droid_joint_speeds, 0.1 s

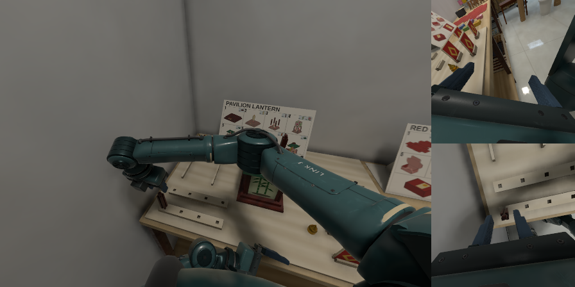R joints 77 -5 -88 72 63 -93 108, 480 81 145, 23 -13 -97, -51 -86 0, 41. L joints 13 7 -66 98 73 -58 78, 163 -195 58, -44 -81 -39, -60 58 -55, 110. Torso joints 428. Base. Camera 113 -22 589, 76 -20 -62, -26 -97 0

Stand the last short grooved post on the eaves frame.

[-0.33, -0.05, -0.15, -0.28, -0.19, 0.30, -0.10, 0.67, 0.00, 0.00, 0.00, -0.01, 0.01, 0.00, 0.00, 0.00, -0.001, 0.000, 0.000, 0.00]
